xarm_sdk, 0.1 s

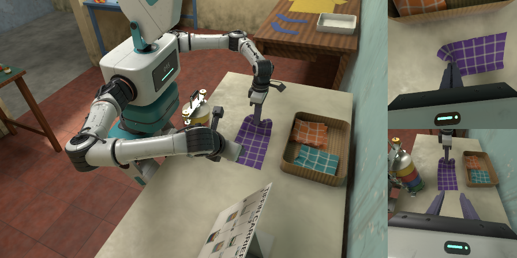R 506 -247 228, 14 69 -71, 98 -20 0, 49. L 513 98 69, 1 -3 -100, -3 -100 3, 3. Base. Camera 661 -837 855, -33 67 -66, 92 39 -6
right.set_servo_cartesian([506.2, -246.9, 228.1, -179.8, -44.7, 78.3])
right.set_gripper_position(324)
left.set_servo_cartesian([513.2, 97.6, 68.6, 178.2, -0.9, -1.7])
left.set_gripper_position(20)
base.move(0.0, 0.0, 0.0)

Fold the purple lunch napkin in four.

right.set_servo_cartesian([506.3, -246.8, 228.0, -179.8, -44.7, 78.3])
left.set_servo_cartesian([513.4, 80.6, 86.6, 178.0, -1.0, -1.7])
left.set_gripper_position(0)
